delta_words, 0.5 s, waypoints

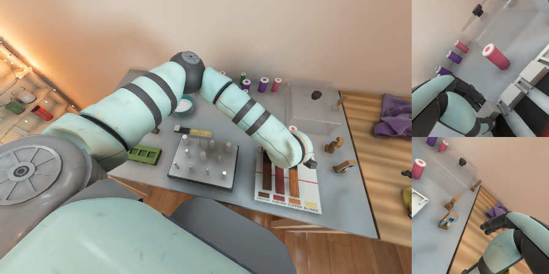R 433 388 70, 0 100 0, 47 0 88, 81, tips 13 -10 103, 18 89 104, 3 90 105. L 188 497 250, -5 100 2, -22 0 -97, 17, tips 13 -24 104, 17 -53 105, 3 -54 105. Base. Head 28 52. Camera 1345, -6 85 52, 100 7 0

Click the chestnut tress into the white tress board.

R right 0 tipaway 0 L left 2 down 3 cw 1 tipright 1 close 15t501487496i500510497m500504498
